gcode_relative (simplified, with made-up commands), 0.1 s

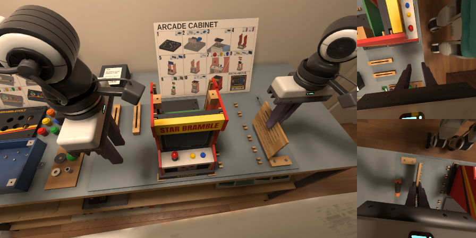R 377 -334 142, 0 0 -100, 5 100 0, 5. L 324 110 195, 0 0 -100, -100 3 0, 35. Base. Head -8 54. Camera 142 -10 547, 58 -8 -81, -14 -99 0

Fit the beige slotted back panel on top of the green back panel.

T1 G91 G1 X2.4 Y10.2 Z20.4 A0.0 B-0.3 C-3.4 S0.2
